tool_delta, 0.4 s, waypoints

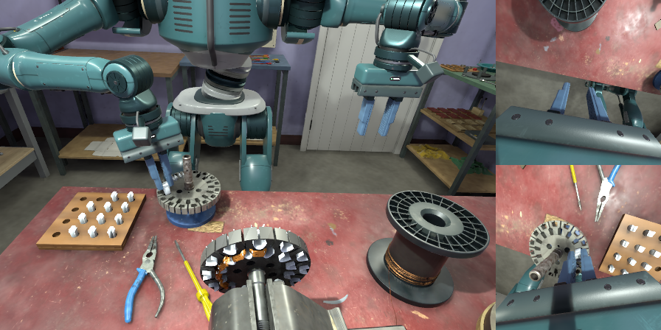R -156 336 459, 17 98 -4, -85 13 -51, 11. L 261 226 513, 1 100 1, -100 1 0, 33. Base. Camera 432, 2 53 85, 100 -4 0

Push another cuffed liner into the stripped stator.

R503498504488489500496 L500500500 B500500500
